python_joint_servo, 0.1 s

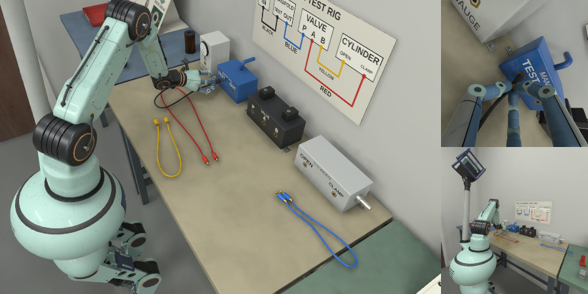R joints -41 48 105 46 -52 40, 561 347 46, 90 8 -42, 29 -85 44, 5, tips 0 -14 145, 7 4 143, -10 3 143. Torso joints 280. Base. Camera 62 -747 924, 31 61 -73, 90 -43 2
arm.servo_j([-0.719, 0.830, 1.835, 0.800, -0.903, 0.694])
arm.gripper.move(0.005)
arm.move_thumb(0.000, -0.014, 0.145)
arm.move_index(0.007, 0.004, 0.143)
arm.move_middle(-0.010, 0.003, 0.143)
torso.move(0.280)
base.move(0.000, 0.000, 0.000)

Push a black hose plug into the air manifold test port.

arm.servo_j([-0.706, 0.841, 1.797, 0.797, -0.883, 0.677])
arm.gripper.move(0.003)
arm.move_thumb(0.000, -0.012, 0.144)
arm.move_middle(-0.007, 0.004, 0.143)
